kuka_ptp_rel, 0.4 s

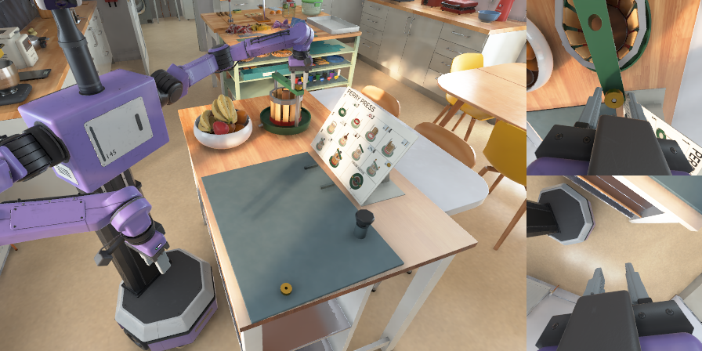R joints 118 59 58 119 -53 -87 -10, 441 -213 1033, 0 8 -100, 100 0 0, 38. L joints 159 85 35 60 -46 -130 142, 380 714 1143, 0 0 -100, 84 54 0, 41. Torso joints 829. Base. Camera 899 -448 1674, -40 66 -64, 86 51 -1

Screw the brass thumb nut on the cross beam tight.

L: PTP_REL {A1 0.22, A2 -0.32, A3 -0.62, A4 -0.21, A5 0.25, A6 0.30, A7 5.14}
